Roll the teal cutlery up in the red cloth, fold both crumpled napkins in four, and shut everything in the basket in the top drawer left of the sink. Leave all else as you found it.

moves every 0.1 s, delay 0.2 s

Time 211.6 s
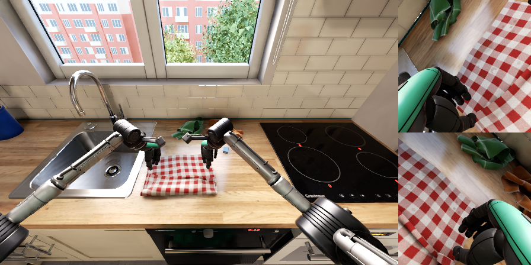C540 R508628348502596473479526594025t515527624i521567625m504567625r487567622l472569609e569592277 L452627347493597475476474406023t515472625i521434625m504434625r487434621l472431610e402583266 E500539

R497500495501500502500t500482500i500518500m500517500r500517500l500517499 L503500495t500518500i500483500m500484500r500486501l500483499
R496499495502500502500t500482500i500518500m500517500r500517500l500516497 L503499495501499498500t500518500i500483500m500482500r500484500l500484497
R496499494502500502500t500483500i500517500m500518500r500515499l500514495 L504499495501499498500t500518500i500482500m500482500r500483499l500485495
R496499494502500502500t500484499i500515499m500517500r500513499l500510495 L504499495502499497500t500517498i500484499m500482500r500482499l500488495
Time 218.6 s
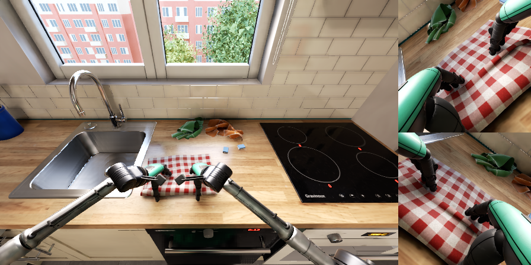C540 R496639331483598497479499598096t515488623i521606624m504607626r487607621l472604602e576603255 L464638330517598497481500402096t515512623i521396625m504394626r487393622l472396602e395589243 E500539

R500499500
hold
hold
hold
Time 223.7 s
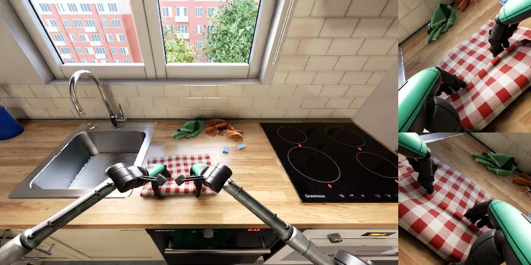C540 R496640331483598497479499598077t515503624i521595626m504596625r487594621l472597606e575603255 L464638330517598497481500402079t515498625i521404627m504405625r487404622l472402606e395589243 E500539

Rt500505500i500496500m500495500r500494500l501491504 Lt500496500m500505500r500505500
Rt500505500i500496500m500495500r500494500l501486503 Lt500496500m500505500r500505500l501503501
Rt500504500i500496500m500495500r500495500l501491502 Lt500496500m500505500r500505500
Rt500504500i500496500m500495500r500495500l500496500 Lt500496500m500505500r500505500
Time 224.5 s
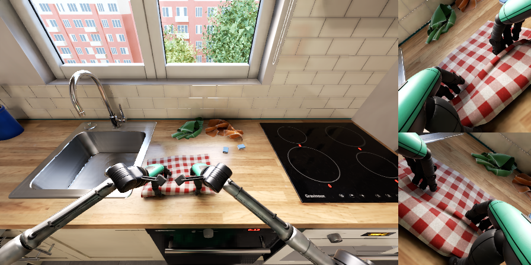C540 R496640331483598497479499598058t515511624i521586625m504584625r487580621l473582610e575603255 L464638331517598497481501402074t515493624i521397625m504410625r488416622l472408608e395589243 E500539

Rm500501500l500497500 Lt500489500i500505502m500504500
Rl500497500 Lt500482499i500509502m500506500r500495500l500494499
Rt500505500l500497500 Lt500482498i500508502m500507500r500502500
Ri500498500m500498500l500505500 Lt500484498i500506501m500508500r500502500l500502501
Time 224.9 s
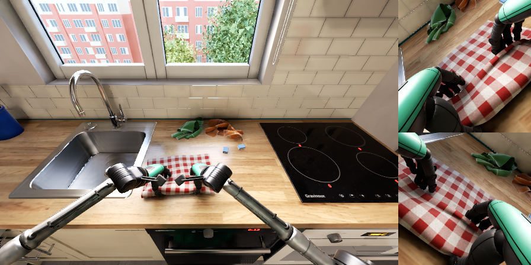C540 R496640331483598497479499598058t515513624i521588625m504584625r487581621l473578610e575603255 L464638330517598497481500402070t516490625i521400626m504409625r487409622l472407608e395589243 E500539

R500500500t501513499i500494500m500495499 Lt501486498i500504500m500510499r500502500l500503501
Rt501520497i500490500m500493499 Lt501487498i500503500m500511499r500502500
hold
Rt501518497i500491500m500493499 Lr500502500
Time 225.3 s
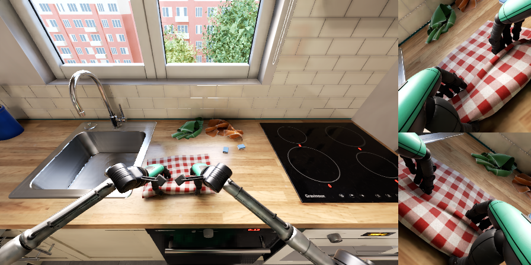C540 R496639331483598497479499598058t515513625i521587625m504585625r487583621l473582610e575603255 L464638330517598497481501402061t515484624i521408627m504408625r487411622l472410609e395589243 E500539

Rt501516497i500491499m500493499r500498500l500498500 Lt500485498
R500500500 L500500500
Ri500491500m500492499
hold
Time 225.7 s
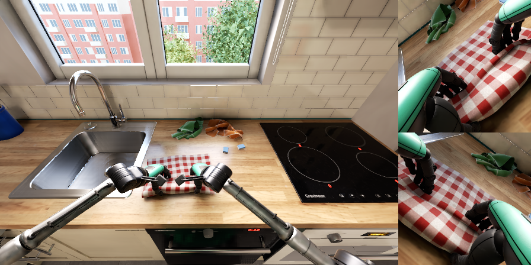C540 R496639331483598497479499598053t515517624i521586625m504584625r487582621l473582610e575603255 L464638330517598497481501402063t516485624i521408627m503407625r487412622l472410609e395589243 E500539

hold
R500499500
hold
R500500500
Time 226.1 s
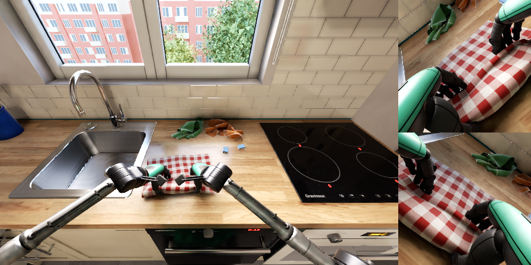C540 R496639331483598497479499598052t515517624i521586625m504584625r487582622l473581610e576603255 L464638330517598497481501402062t516485624i521408627m503407625r487412622l472410609e395589243 E500539

hold
L500500500
hold
hold
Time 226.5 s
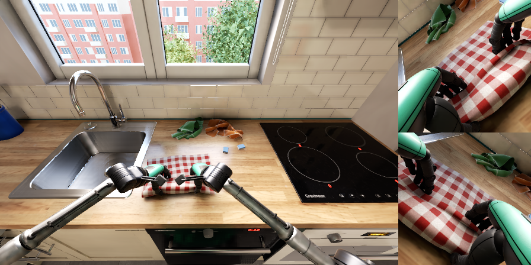C540 R496639331483598497479499598052t515517624i521586625m504584626r487582622l473581610e576603255 L464638330517598497481501402062t516485624i521408627m503408625r487412622l472410609e395589243 E500539

R500499500
hold
R500500500
hold
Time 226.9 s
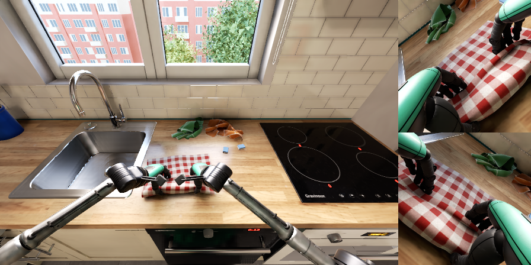C540 R496639331483598497479499598052t515517624i521586625m504584626r487582622l473581610e575603255 L464638330517598497481501402061t516484624i521408627m503408625r487412622l472410609e395589243 E500539

hold
R501500500
hold
hold
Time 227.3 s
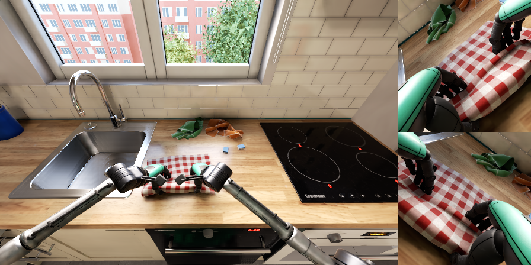C540 R496639331483598497478499598052t515518624i521585625m504584626r487582622l473581610e575603255 L464638330517598497481501402059t517482624i521408627m503408625r487412622l472410609e395589243 E500539

R500500500
hold
hold
L500501500
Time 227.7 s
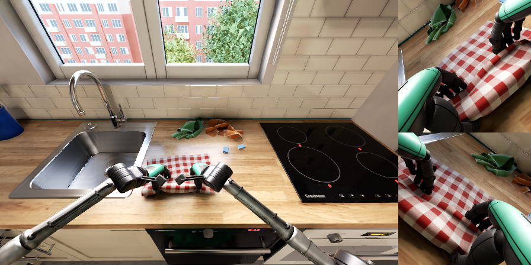C540 R496639331483598497478500598051t516518624i521585626m504584626r487581622l473581610e576603255 L464638330517598497481501402058t517481624i521408627m503408625r487412622l472410609e395589243 E500539

R500499501
hold
Li500503500m501513500r500502500l500501500
R500500500t501516498i500491500r500498500l500499500
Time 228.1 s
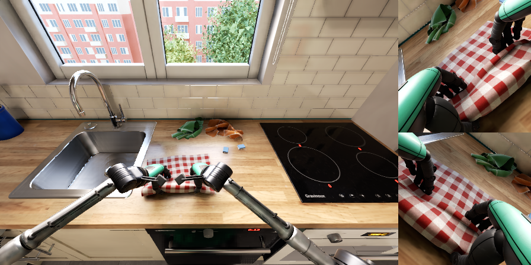C540 R496639331483598497478500598051t516518624i521585626m504584626r487581622l473581610e576603255 L464638331517598497481501402058t517481624i521408627m503408625r487412622l472410609e395589243 E500539

hold
hold
hold
hold
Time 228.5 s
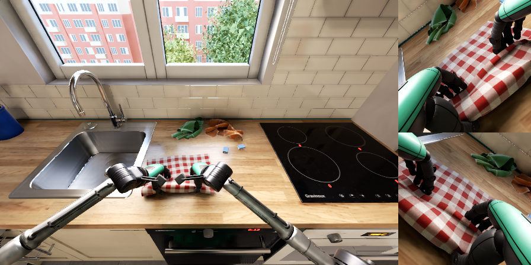C540 R496639331483598497478500598051t516518624i521585626m504584626r487581622l473580610e575603255 L464638331517599498481501402057t517481624i521409627m504408626r487413622l472411609e395589243 E500539

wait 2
R500500500500500500500
R500500500499500500500 L500500499497500500500
R500499500497500500500 L500499499495500500500
R500497499494500500500 L500497498492500500500
R500495498491500500500 L500496497490500500500
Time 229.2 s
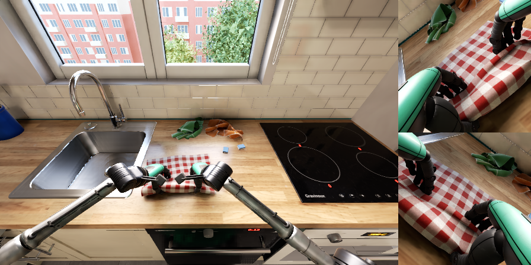C540 R496638331483598495478501598051t516518624i521585626m504584626r487581622l473580610e575603256 L464638330517598496481500402057t517481624i521409627m504408626r487413622l472411609e395589243 E500539

R500494498489500500500 L500495497488501500500
R500494498488500500500t501516497i499491499m501492499r500498500l500499500 L500494498487501500500t499490499r500502500
R500493498488500500500 L500494498487500500500t499490499i500503500m500511499r500502500l500502500
R500495497488500500500t500509498i500493499m500493500r500498500l500495500 L500494498488500500500t500492498i500505499m500508499r500502500l500505500
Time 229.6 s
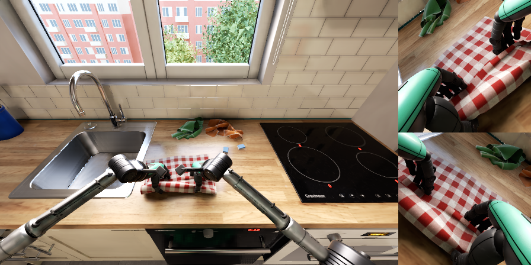C540 R496636329483597482478514597039t516525624i521581626m504579625r487580622l473580610e574602259 L464636329517597483480486403047t516475623i521410627m504415626r487414622l472411609e395588247 E500539

R501494498488500500500t500507498i500493499m500493499r500498500l500494500 L500494498488500500500t500493498i500506499m500507499r500502500l500506500
R500494498488500500500i500494499r500498500l500494500 L500494498487500500500t500494499i500505499m500506499r500502500l500505500
R500495498488500500500t500506499i500494499m500495499r500498500l500495500 L500494498487500500500t500495499i500505499m500506499r500502500l500505500
R500496499487500500500r500498500 L500495498488500500500t500495499i500505499m500506499r500502500l500505500
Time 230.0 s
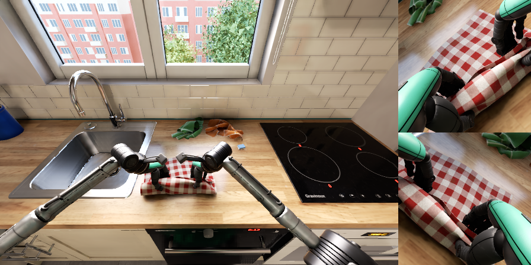C540 R496634328483592466478530593018t516538621i521571624m504570624r487577622l472574610e570601263 L464634327517592466480470407030t516466621i521416626m504425625r487416622l472417609e398588253 E500539

R500496499487500500500m500497500r500498500l500497500 L500496498488500500500i500504499m500506500r500502500l500505500
R500496498488500500500t500504499i500496499m500497500r500498500l500497500e496491515 L500497499488500500500t500501502i500501500m500504501l500505500
R500497498488500500500r500498500e500488517 L500497499487500500500t499504502i500498500l500504500
R501497499488500500500t500505499i500495500m500498500r500498500l500498500 L500497499487500500500t499502501i500499500m500503500r500501500l500503500
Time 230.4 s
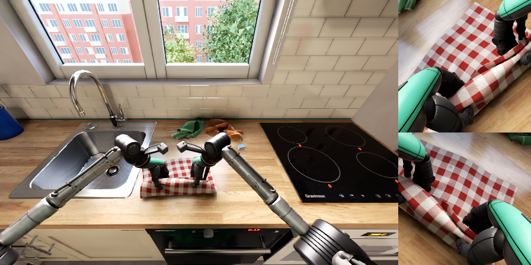C540 R496632326483585450478546586012t516541621i521569624m504566624r487575622l472570610e566599268 L464632326518585450480454414021t516462621i521422625m504430624r487418622l472423609e401588258 E500539

R501498499488500500500m500498500r500498500l500498500e497489515 L500497499488500501500t500499500i500501500m500503499l500503500
R500498499488500500500i500495499r500498499e499487516 L500498499488500501500t500498500
R500498499488500500500t500506498i500494499m500497500r500498499l500498500e500485517 L500498499488500500500r500501500
R500498499488500500500i500493499r500498500e499486516 L500498498488500500500m500502500
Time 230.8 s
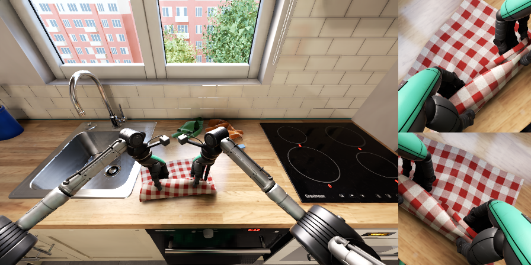C540 R496631325483575436478560577009t516542621i521568625m504564624r487572622l472567610e566595274 L464630325517575436480439423023t516466623i521421625m504433625r487419622l472428609e405587264 E500539

R501498499488500500500l500498500e498486516 L500498499488500500500l500501500
R500499499487500500500t500506498m500497500e496486515 L500499499488500500500t500498499i500501500m500502500r500501500
R500499500487500500500i500493498r500498500l500498500e495485514 L500498500488500500500t500497499i500502500m500502500
R500499500488500500500t500505499i500494499e494486513 L500499499488500500500t500496499i500503500r500502500l500501500
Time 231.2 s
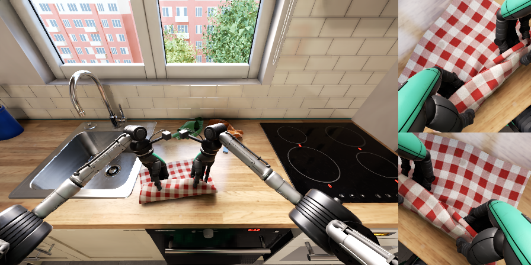C540 R496630324483563424478573565008t516542621i521567625m504563624r487570621l472565610e565589280 L464629324518563424480427435021t516464623i521422625m504435625r487420622l472429609e409587269 E500539

R501499500489500500500t500506498e495487512 L501499499489500500500t499506502i500502500m500501501r500502500l500502500e508494513
R500499499493500500500t500507498i499494499r500499500l500499500 L500499499493500500500t499504502i500505500m500504500r500505500l500505500
Rt500508497i499493498m500498499r500499500l500498500 Lm500504500r500505500l500505500
Rr500499500 L500500499t500499501i500504500m500505500r500505500l500505500
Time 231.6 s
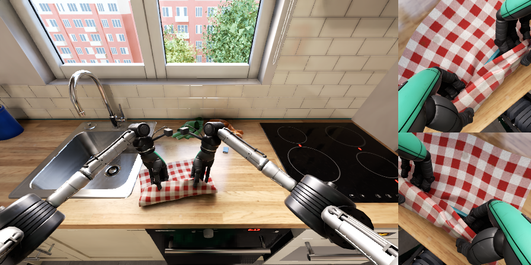C540 R496629324483549415479583552007t516541622i521566625m504561625r487568621l472563610e563583286 L464628323518550415480417448019t515464623i521425625m504436625r487422622l472431609e414585274 E500539

Rm500497499r500499500 Lt500498500i500504500m500504500r500506500l500505500
Rt501508497i500493498r500499500 L500499499t500497500i500504500m500505500r500506500l500505500
Rt501509497r500499500 L500499500t500496500i500504500m500505500r500506500l501505500
Ri500492498r500499500 Li500504500m500505500r500506500l501505500
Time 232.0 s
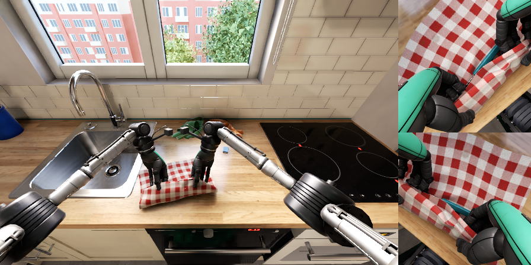C540 R496629324483549414479583551006t516542622i521566625m504560624r487567621l472562610e563582286 L464628323518549415480417448013t515465624i521431625m504442625r487429622l472437609e414584275 E500539

Rr500499500 Lt500497500i500504500m500505500r500506500l500505500
Rr500499500 Lt500496500i500504500m500505500r500506500l500505500
Rt500510496r500499500 Lt500496500i500504500m500505500r500506500l500505500
Rr500499500 Lt500496500i500504500m500505500r500506500l500505500
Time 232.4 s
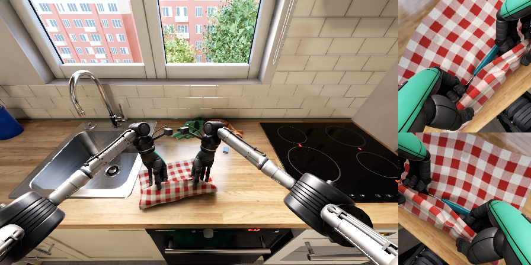C540 R496629324483549414479583551006t516542622i521566625m504560624r487566621l472562610e563582286 L464628323518549415480417448004t515461624i521436625m504448625r487437622l472444609e414584275 E500539

Rr500499500 Lt500494500i500505500r500506500l500505500
Rr500499500 Li500505500r500506500
Rr500499500 Lt500493499i500505500r500506500
Rr500499500 Lt499495499i500505500r500506499
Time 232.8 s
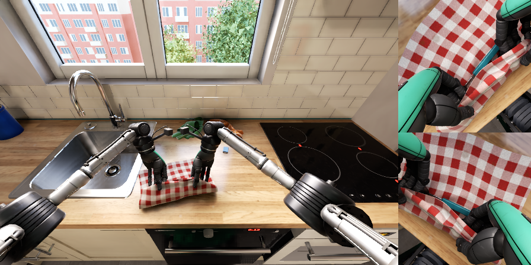C540 R496629324483549414479583552006t516542622i521566625m504560624r487565621l472562610e563582286 L464628323518549415480417448000t516459626i521441625m504450627r487444622l472450609e414584275 E500539

Rr500499500 Lt499498499i500506500r500506499
Rr500499500 Li500507499
Li500508498
Rr500499500 Lt500493498
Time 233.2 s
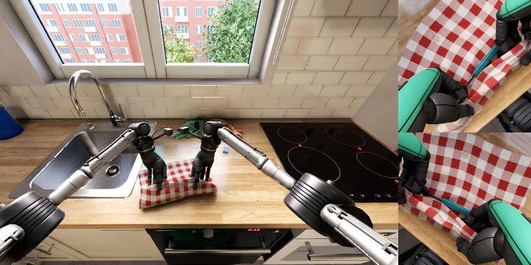C540 R496629324483549414479583552006t516542622i521566625m504560624r487563621l472562610e563582286 L464628323518549415480417448000t515460626i521445626m504451627r487452621l472451609e414584275 E500539

Lt500484496i500506498m500504498
Rr500499500 Lt501477493i499509497m501506497
Lt501474491i499512495m501507496
Rr500499500 Lt501475491
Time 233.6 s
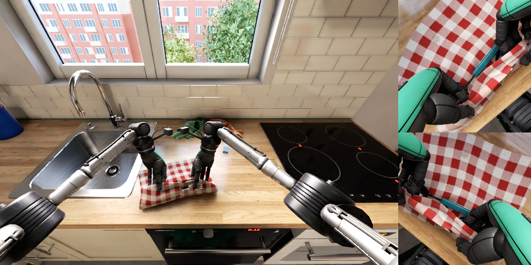C540 R496629324483549414479583552006t516542622i521566625m504560624r488562621l472562610e563582286 L464628323518549415480417448000t516460626i522446626m504451627r487453621l472451609e414584275 E500539

hold
Rr500499500
hold
Rr500499500
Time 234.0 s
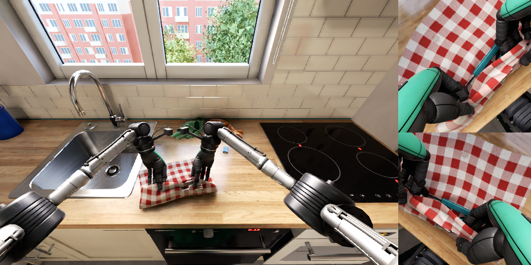C540 R496629324483549414479583552006t516542622i521566625m504560624r488561621l472562610e563582286 L464628323518549415480417448000t516458626i522445627m504451627r487453621l472451609e414584275 E500539

hold
hold
Rr500499500
hold
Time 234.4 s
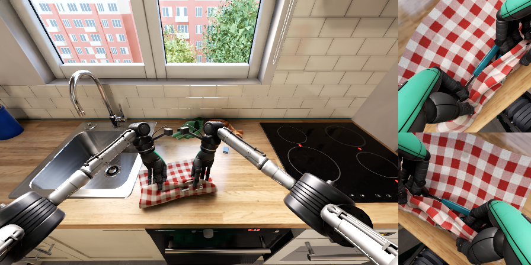C540 R496629324483549414479583552006t516542622i521566625m504560624r488560621l472562610e563582286 L464628323518549415480417448000t516458626i522445627m504451627r487453621l472451609e414584275 E500539

hold
Rr500499500
hold
hold
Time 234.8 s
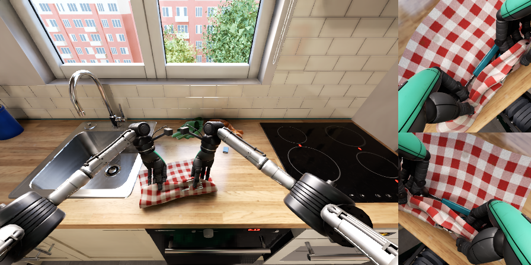C540 R496629324483549414479583552006t516542622i521566625m504560624r488560621l472562610e563582286 L464628323518549415480417448000t516458626i522445627m504451627r487453621l472451609e414584275 E500539

Rr500499500
hold
hold
Rr500499500
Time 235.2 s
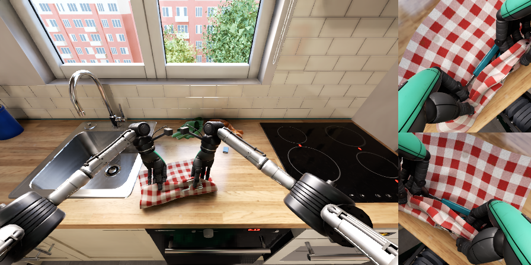C540 R496629324483549414479583552006t516542622i521566625m504560624r488559621l472562610e563582286 L464628323518549415480417448000t516458626i522445627m504451627r487453621l472451609e414584275 E500539

hold
hold
hold
hold
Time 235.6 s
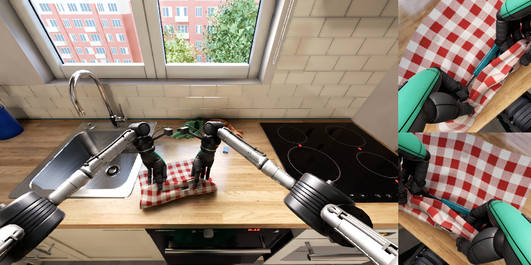C540 R496629324483549414479583552006t516542622i521566625m504560624r488558621l472562610e563582286 L464628323518549415480417448000t516458626i522445627m504451627r487453621l472451609e414584275 E500539

hold
hold
hold
hold
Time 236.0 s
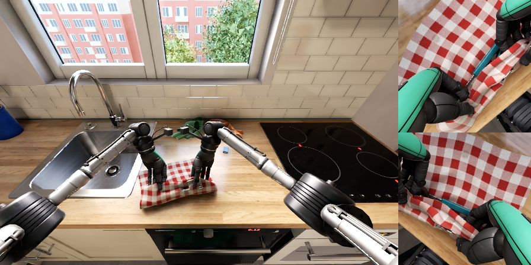C540 R496629324483549414479583552005t516542622i521566625m504560624r488558621l472562610e563582286 L464628323518549415480417448000t516458626i522445627m504451627r487453621l472451609e414584275 E500539

hold
hold
hold
hold
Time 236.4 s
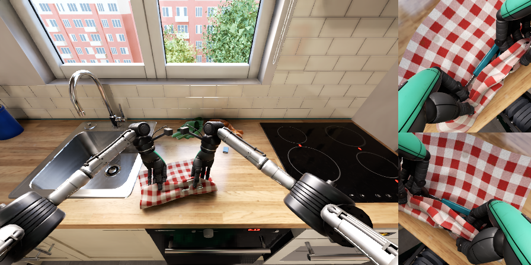C540 R496629324483549414479583552005t516542622i521566625m504560624r488558621l472562610e563582286 L464628323518549415480417448000t516458626i522445627m504451627r487453621l472451609e414584275 E500539

hold
Ri500492498
hold
hold
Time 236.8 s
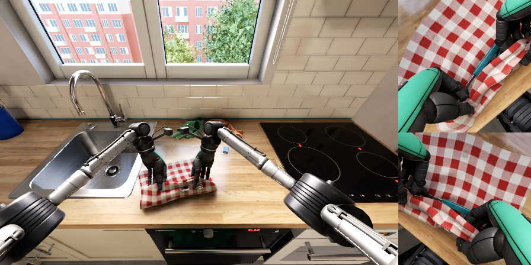C540 R496629324483549414479583552005t516542622i521566625m504560624r488558621l472562610e563582286 L464628323518549415480417448000t516458626i522445627m504451627r487453621l472451609e414584275 E500539

hold
Rm500497499
hold
hold
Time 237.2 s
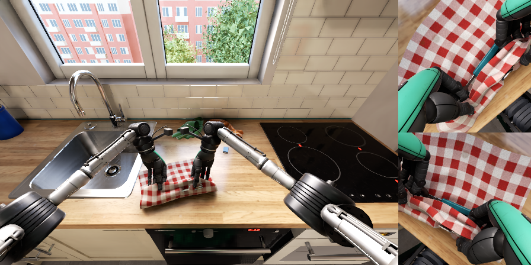C540 R496629324483549414479583552005t516542622i521565625m504560624r488558621l472562610e563582286 L464628323518549415480417448000t516458626i522445627m504451627r487453621l472451609e414584275 E500539

Rr500499500
hold
Rl501499500
hold
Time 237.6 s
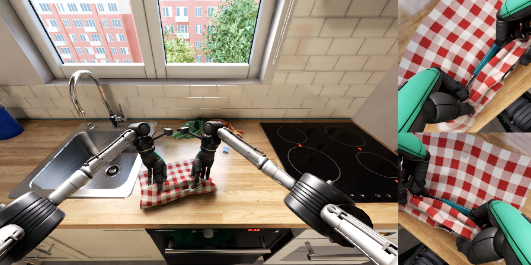C540 R496629324483549414479583552005t516542622i521565625m504559624r488557621l472562610e563582286 L464628323518549415480417448000t516458626i522445627m504451627r487453621l472451609e414584275 E500539

Rr500501500
hold
hold
Rr500499500
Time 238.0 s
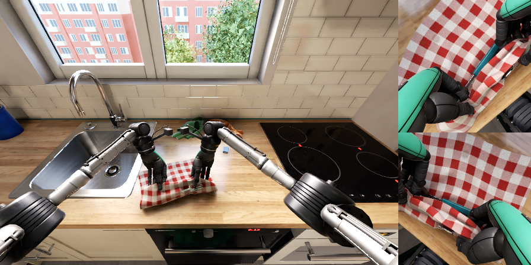C540 R496629324483549414479583552005t516542622i521565625m504559624r488557621l473561610e563582286 L464628323518549415480417448000t516458626i522445627m504451627r487453621l472451609e414584275 E500539

hold
hold
hold
Rr500501500
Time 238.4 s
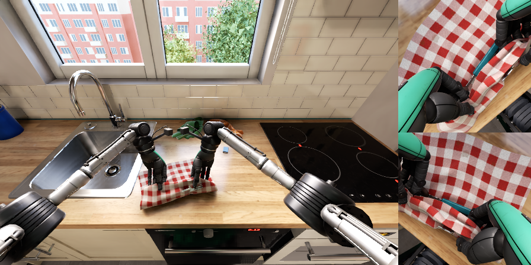C540 R496629324483549414479583552005t516542622i521565625m504559624r488557621l473561610e563582286 L464628323518549415480417448000t516458626i522445627m504451627r487453621l472451609e414584275 E500539

hold
hold
Rr500499500
hold
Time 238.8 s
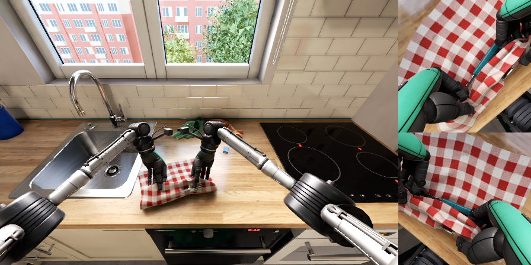C540 R496629324483549414479583552004t516542622i521565625m504559624r488558621l473561610e563582286 L464628323518549415480417448000t516458626i522445627m504451627r487453621l472451609e414584275 E500539

hold
hold
hold
hold
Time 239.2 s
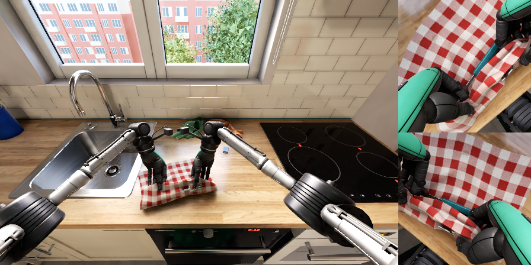C540 R496629324483549414479583552004t516542622i521565625m504559624r487557621l473561610e563582286 L464628323518549415480417448000t516458626i522445627m504451627r487453621l472451609e414584275 E500539

hold
hold
hold
hold
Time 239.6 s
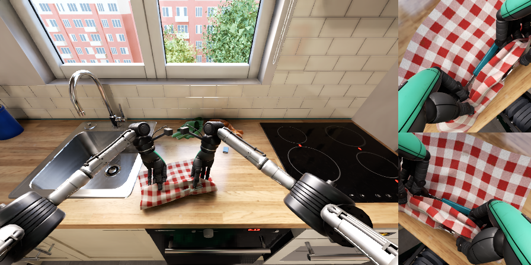C540 R496629324483549414479583552004t516542622i521565625m504559624r487557621l473561610e563582286 L464628323518549415480417448000t516458626i522445627m504451627r487453621l472451609e414584275 E500539

hold
hold
hold
hold
hold
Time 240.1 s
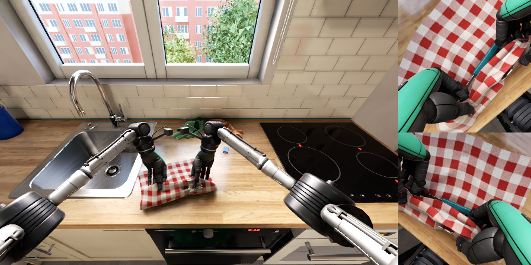C540 R496629324483549414479583552004t516542622i521565625m504559624r487557621l473561610e563582286 L464628323518549415480417448000t516458626i522445627m504451627r487453621l472451609e414584275 E500539

hold
hold
hold
hold
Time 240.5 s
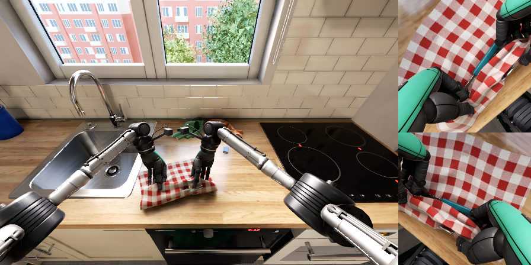C540 R496629324483549414479583552004t516542622i521565625m504559624r487557621l473561610e563582286 L464628323518549415480417448000t516458626i522445627m504451627r487453621l472451609e414584275 E500539

hold
hold
hold
hold
